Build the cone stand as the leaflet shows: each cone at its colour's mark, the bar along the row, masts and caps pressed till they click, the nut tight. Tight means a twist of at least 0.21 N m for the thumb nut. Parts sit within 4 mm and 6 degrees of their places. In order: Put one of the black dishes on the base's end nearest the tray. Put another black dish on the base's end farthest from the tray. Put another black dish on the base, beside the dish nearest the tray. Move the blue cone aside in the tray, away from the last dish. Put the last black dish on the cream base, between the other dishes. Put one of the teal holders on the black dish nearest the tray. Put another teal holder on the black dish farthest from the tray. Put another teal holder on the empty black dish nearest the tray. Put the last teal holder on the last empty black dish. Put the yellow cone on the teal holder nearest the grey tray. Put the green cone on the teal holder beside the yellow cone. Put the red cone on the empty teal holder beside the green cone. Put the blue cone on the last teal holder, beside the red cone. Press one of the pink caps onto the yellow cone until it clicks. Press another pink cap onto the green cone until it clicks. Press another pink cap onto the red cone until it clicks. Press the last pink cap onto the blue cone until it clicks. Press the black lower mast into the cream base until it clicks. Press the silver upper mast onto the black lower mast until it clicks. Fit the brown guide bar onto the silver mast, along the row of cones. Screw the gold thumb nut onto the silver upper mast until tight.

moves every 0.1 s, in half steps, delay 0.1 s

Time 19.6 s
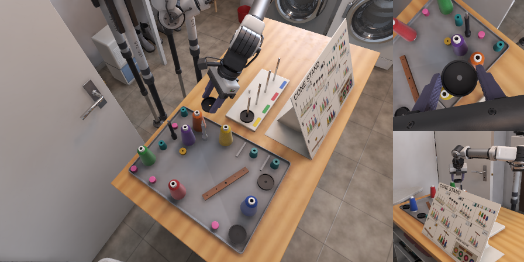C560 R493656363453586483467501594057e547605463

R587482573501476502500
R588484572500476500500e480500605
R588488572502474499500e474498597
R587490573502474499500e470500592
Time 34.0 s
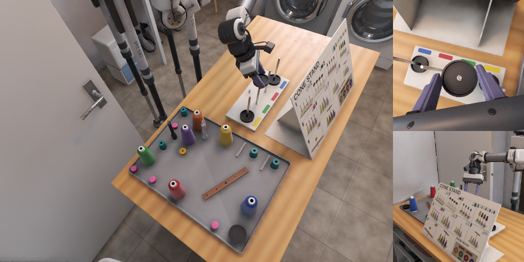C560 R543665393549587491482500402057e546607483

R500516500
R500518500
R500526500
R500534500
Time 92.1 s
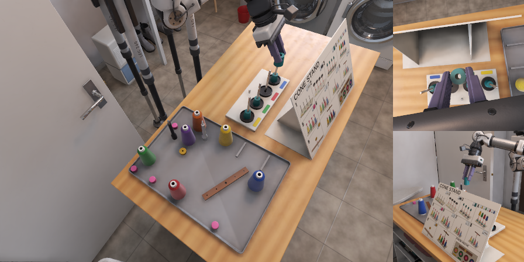C560 R553638392543587474448500415024e544607491

R504572580500508500500
R501576561501506502500
R501574538501506502500
R501560517
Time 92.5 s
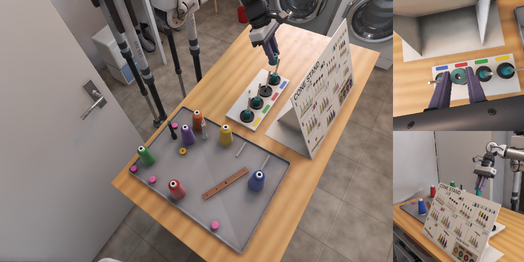C560 R554653407541587471443500418024e538621510

R501540507
R498520501
R500506500
hold
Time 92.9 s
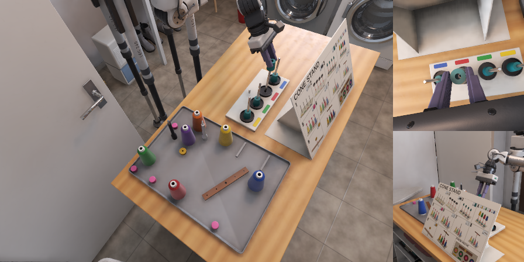C560 R554660408540587471442500418024e537626514

hold
R500504500
R500508500502500499500
R500512500
R500514500
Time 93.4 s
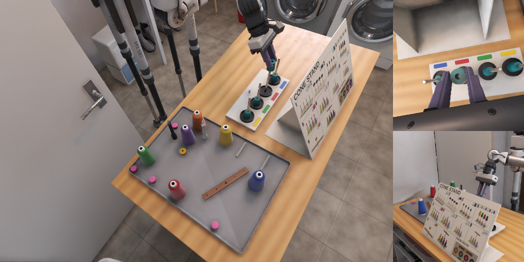C560 R554661408541587471442500418024e537626514

R500518500
R500522500
R500534500
R500548500
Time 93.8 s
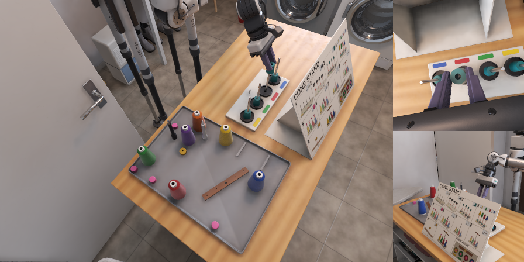C560 R554664408541587472442501418024e537628514

R500564500
R501574502
R500576500
R500574500
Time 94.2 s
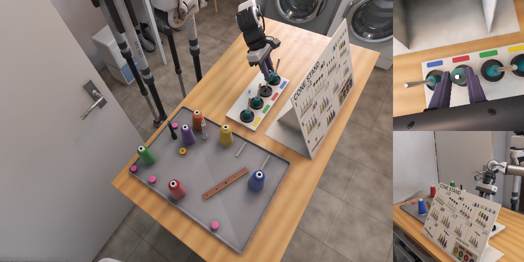C560 R554677408541587472442501418024e537634515

R498568501
R498558501
R500540500
R500524500500500500510
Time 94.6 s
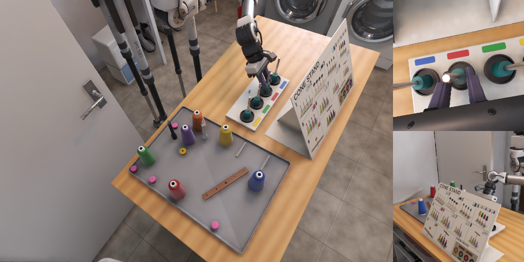C560 R554691408541587471442500418024e536642515

R500512500500500500509
hold
hold
R500500500
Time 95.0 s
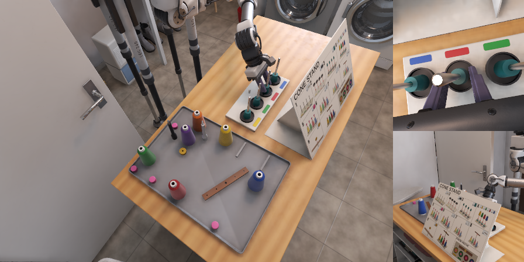C560 R554694408541587472442500418034e536644515

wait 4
R500488500
R500472500
R500446500
R500424500
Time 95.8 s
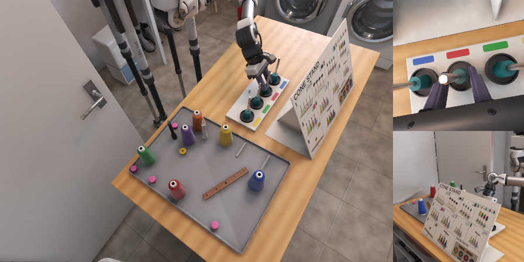C560 R554690408541587472442501418033e536642515

R500408500
R499404498
R492418491
R482436478498500501503
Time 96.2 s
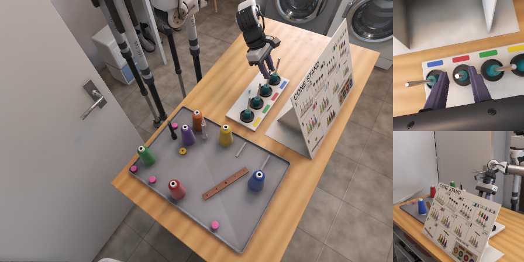C560 R554672408541587472442501418033e537633515

R466452458501498504500
R450462437502500506508
R439472423504500505500
R432482418505500506506
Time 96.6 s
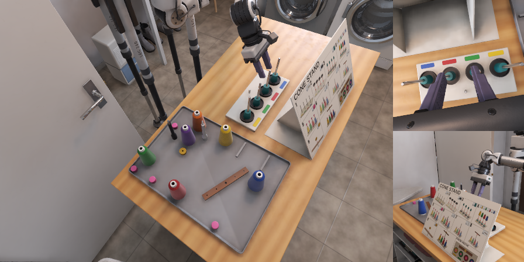C560 R546662398538588472442500418041e542625504

R429488418505500506500
R431494417504500507506
R431500417502500506500
R430504415504500507500
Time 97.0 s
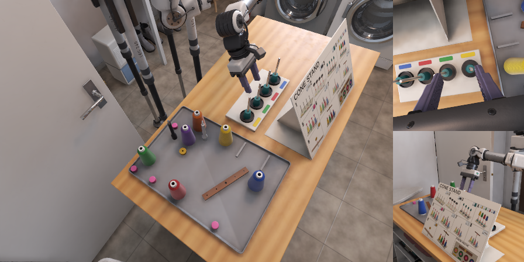C560 R532660381534591476443500418053e549617480

R428508417505500506500
R429512418505500506500
R432520421502502506500
R439528426502502506503
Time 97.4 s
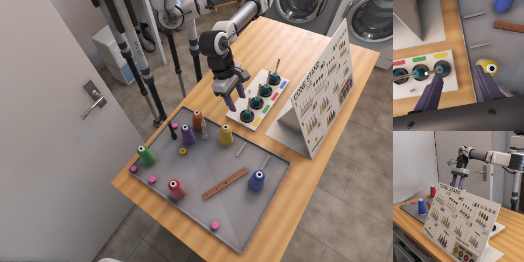C560 R519662366531593479443500418053e549614455

R451536442501500504500
R467540460
R485538482501500502500e498524476
R495532494e502524490
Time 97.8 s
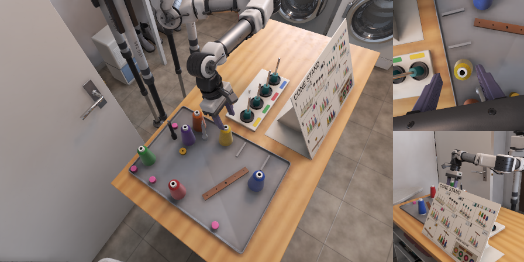C560 R508669353528594480443500418056e546616438

R500520500
hold
hold
hold
R500514500
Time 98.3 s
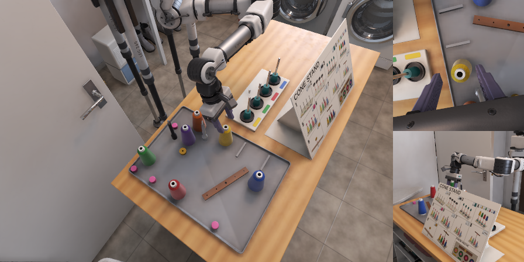C560 R508673353528594481442500418056e546619437

R500530500
R500548500
R500556500
R498550501
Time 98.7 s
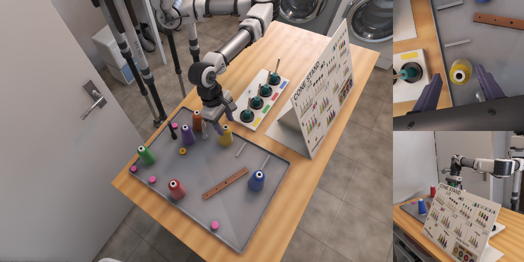C560 R508678353528594481442500418056e547621436

R500534500498500501460
R500516500497500500460
R500508500500500500460
hold
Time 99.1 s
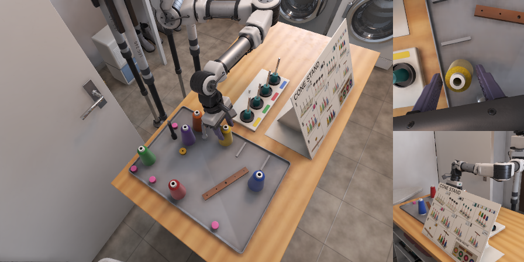C560 R508686353528594480443499418056e547625436

R500500500500500500460
R500500500500500500460
R500500500500500500490
R500500500500500500490
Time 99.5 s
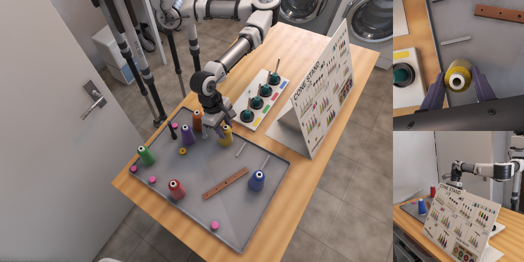C560 R508686353528594480443500418041e547625436

R500500500500500500490
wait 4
R500486500
R501470502
R505444506
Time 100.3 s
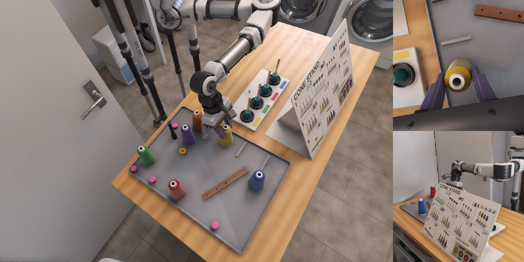C560 R508686353528594480442500418041e547625436

R511422514
R523408525
R535404536
R543408545
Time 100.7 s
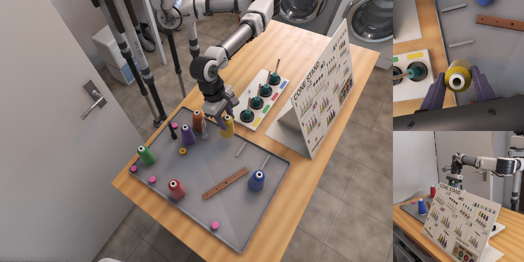C560 R510671356528594480442500418041e547618441

R547412550
R552416553e505478571
R554422556
R553436555
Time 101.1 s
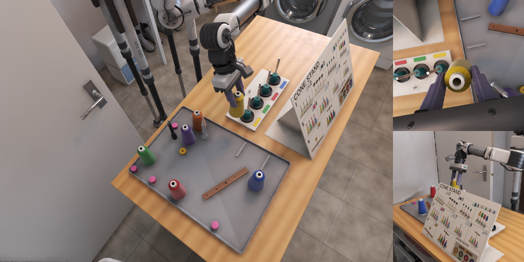C560 R520653366528594480442499418041e548611455

R548452551
R538482539
R527508527
R514526514
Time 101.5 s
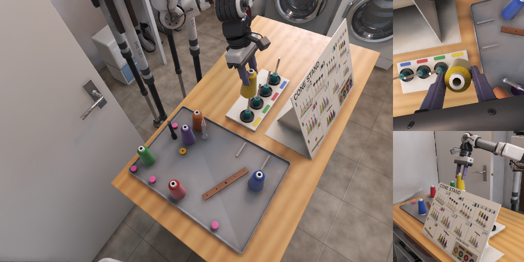C560 R529643376528594480442499418041e548609468

R505528506
R498518501
R499506498
hold
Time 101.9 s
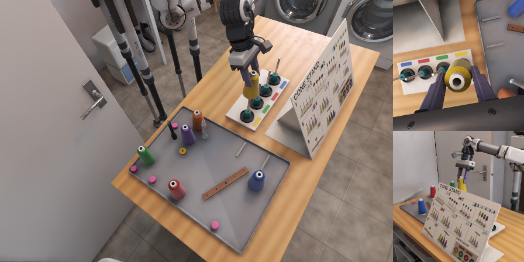C560 R531647378528594480443500418041e549612471

R500500500
R500502500
R500510500
R500522500
R500542500
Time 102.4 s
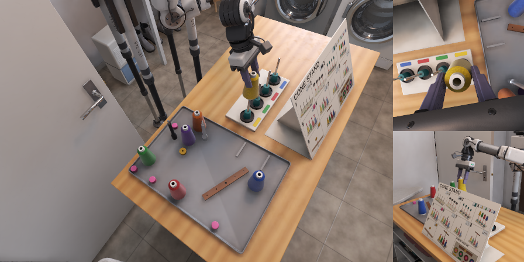C560 R531648378528594480442500418041e549613471

R500560500
R500576500
R500582500
R500578500
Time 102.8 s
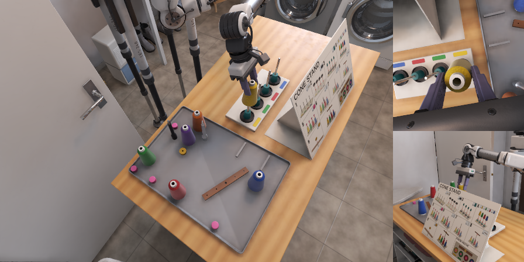C560 R531660378528594480443500418041e550618472

R500566500e506542501
R498550501e504534502
R498538501
R501532502
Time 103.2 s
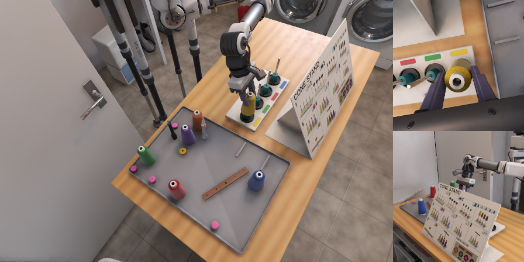C560 R531674378527594480442500418041e551626472

R500530500
R500526500
R500518500500500500510
R500510500500500500509
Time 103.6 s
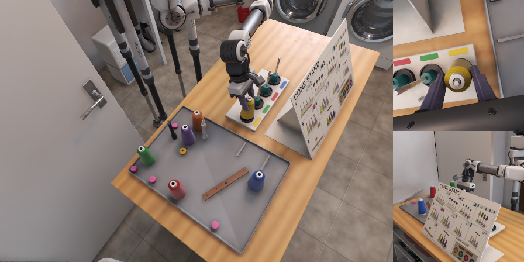C560 R531680378528594480443500418041e551629472

R500504500
R500502500
hold
hold
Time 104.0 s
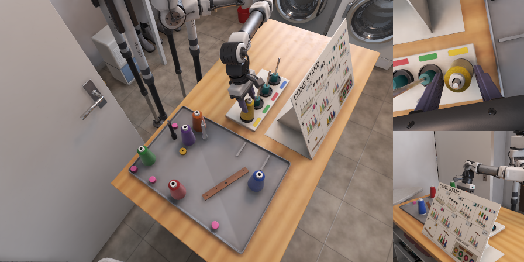C560 R531682378528594480443500418051e551629472

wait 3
R500488500
R500472500
R497448500
R493432498
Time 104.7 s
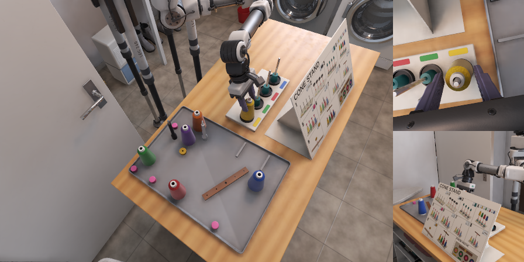C560 R531679378528594480443500418050e551628472

R478430489
R462436482499500498500
R439444473497500497500
R419452466
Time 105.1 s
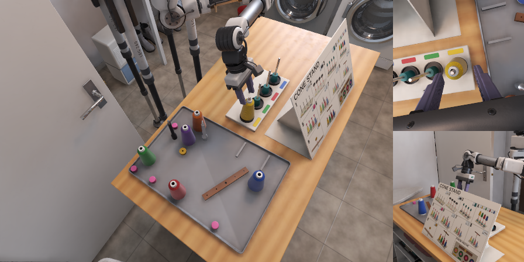C560 R528667377528594480442499418050e551621468

R407462460499500496500
R403468458496500495503
R401476460496500495500
R400482461497500497500
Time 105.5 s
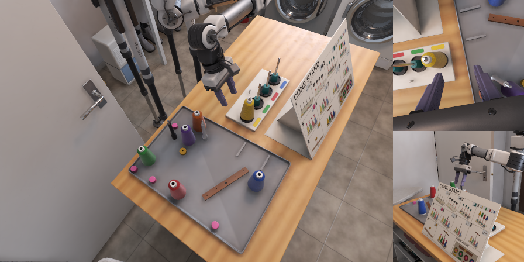C560 R509657368531593478442500418050e548612451

R400486458497500497500e457472395
R399490457497500497500e452478395
R399494457497500497500
R397498458496500495500
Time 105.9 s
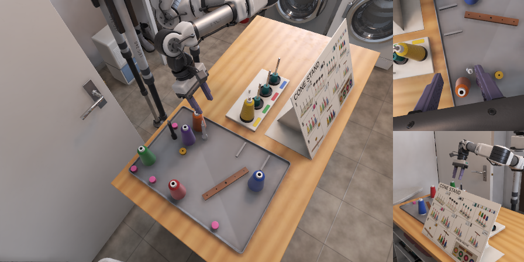C560 R488654360533591477443500418053e540605429

R397502458496502495503
R399504457496502495500
R400508458497500497500
R400512458497500497500
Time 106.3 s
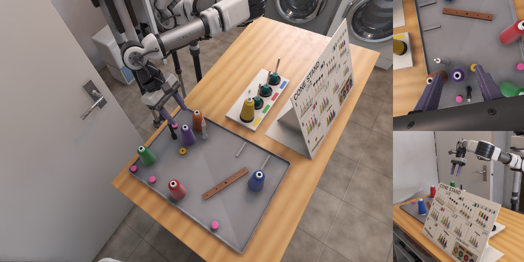C560 R467654351536590475442500418053e525601409

R400518458496500495500e413508424
R401526460
R408536462497502497500
R418542464496502498500
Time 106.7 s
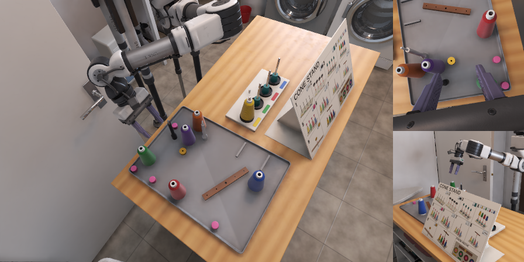C560 R447658343539588474443501418056e507602393

R437550474496500498500
R460554484
R481548493
R493536498
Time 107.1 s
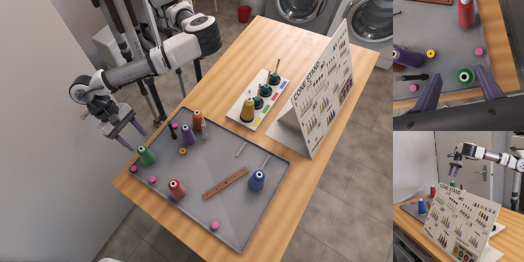C560 R433668337541587472443501418056e494606385

R500520500
hold
R500500500
hold
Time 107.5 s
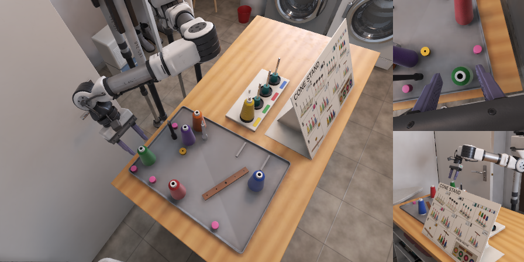C560 R432673336541587472443500418056e493609383

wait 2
R500514500
R502530499
R501550502
R500558500
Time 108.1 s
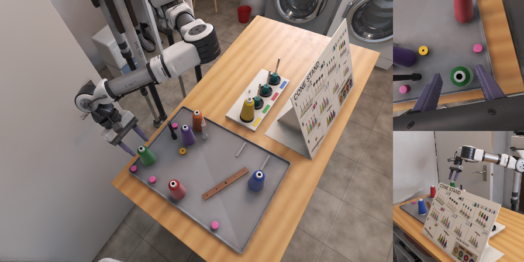C560 R432675336541587472443500418056e493610383

R500550500
R500532500500502500460
R500516500499502498460
R500508500500500500460
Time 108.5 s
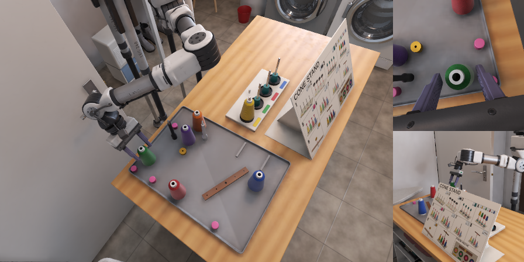C560 R432686337540587471442500419056e493615382

hold
hold
R500498500500500500460
hold
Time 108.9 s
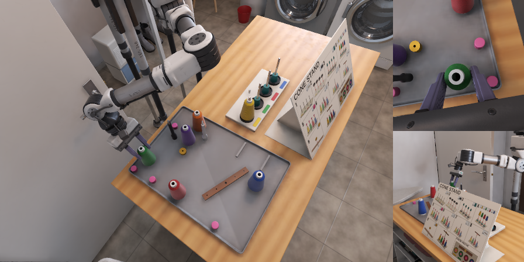C560 R432686337541587472442500418040e493616382

hold
R500500500
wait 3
R501486502
R501468502
R508440504
R518418509
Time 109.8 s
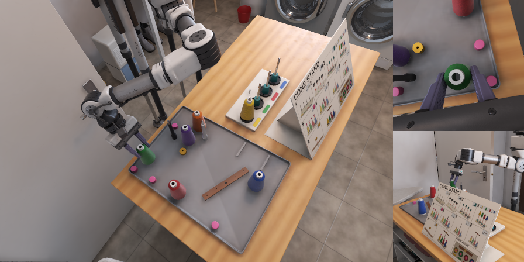C560 R433682337540587472442500418040e493614382

R532404517
R549404524
R564410533
R573420538e567460556
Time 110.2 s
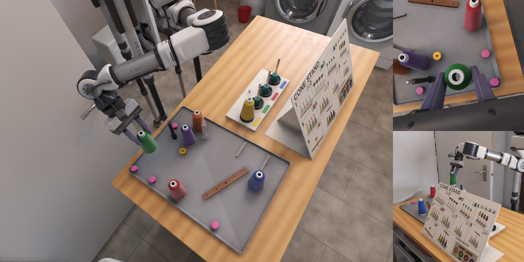C560 R439665340540587471442500419040e500604388

R581430542e572468562
R588438544e576474570
R592446545e575478578
R594452547e573486582
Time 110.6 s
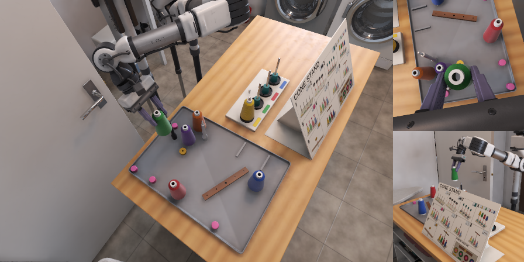C560 R455650348540587471442500419040e515597401

R595456549e573492588
R598460549e569500593
R599468550e566506598
R600472552e563516601
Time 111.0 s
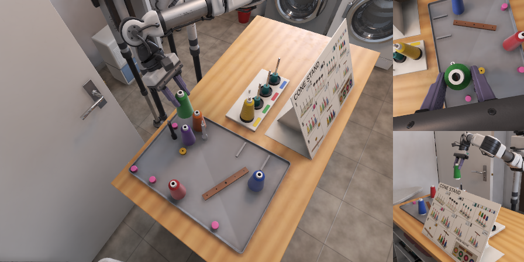C560 R475641358540587471442500419040e530595419

R600476552
R602478551
R603482552e534502625
R603486552e526504629
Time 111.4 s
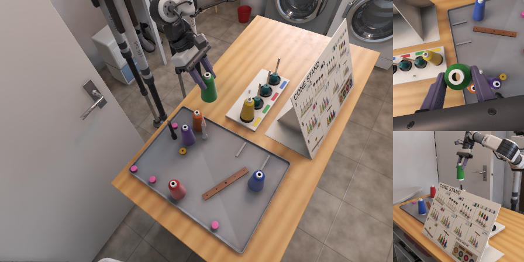C560 R498635370540587471442500419040e542599441

R602492553
R602498553e515526618
R603504552e502516621
R600508552e497526612
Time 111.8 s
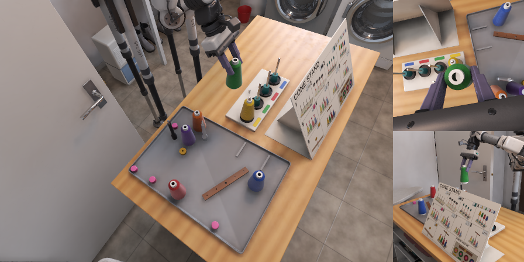C560 R519634381540587471442500418040e546602467

R596518550
R588528544
R568542535
R545548523
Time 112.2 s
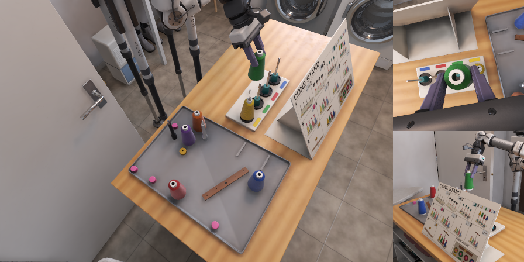C560 R538638391540587471442500418040e546610488

R523544512
R508536504
R500522500
hold
